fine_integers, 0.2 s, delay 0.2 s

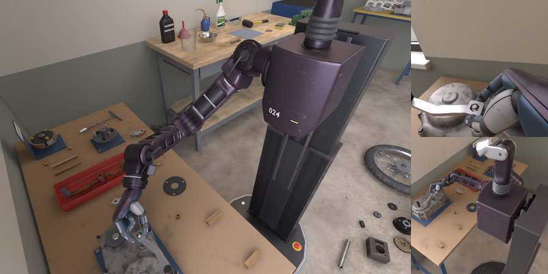R 570 -92 953, 6 72 -69, 100 -7 1, 8, tips 14 24 104, 13 52 105, 6 37 52, -9 36 47, -18 35 43. Base. Camera 614 199 1490, -52 -54 -66, -72 70 -1
56995,-9216,95317,-18112,-17011,-7843,815,1355,2416,10431,1280,5236,10510,560,3746,5224,-884,3580,4655,-1834,3535,4256,0,0,0

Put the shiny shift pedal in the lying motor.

57030,-9233,94781,-18122,-16994,-7841,0,1485,3226,10228,1380,4442,10311,557,3749,5217,-903,3604,4625,-1800,3532,4255,3,5,-2
